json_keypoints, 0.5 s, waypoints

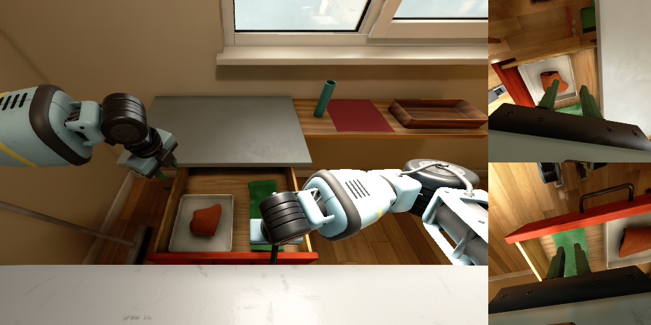R 295 -69 160, 7 -1 -100, 0 100 -1, 19. L 459 218 253, 14 0 -99, 90 -41 13, 40. Base. Head 0 52. Camera 177 0 655, 62 0 -79, 0 -100 0
{"right": {"points": [286.2, -68.2, 280.2, 294.5, -88.6, 160.6, 294.5, -49.8, 160.3]}, "left": {"points": [442.4, 218.4, 371.8, 485.9, 205.5, 256.7, 431.8, 230.4, 249.1]}, "base": [0.0, 0.0, 0.000], "head": [0.001, 0.907]}

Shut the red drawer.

{"right": {"points": [199.8, -61.5, 226.0, 225.7, -73.0, 109.0, 225.8, -53.0, 108.8]}, "left": {"points": [442.6, 217.4, 371.8, 486.1, 204.5, 256.7, 432.0, 229.5, 249.1]}, "base": [0.3, -0.1, 0.000], "head": [0.002, 0.908]}
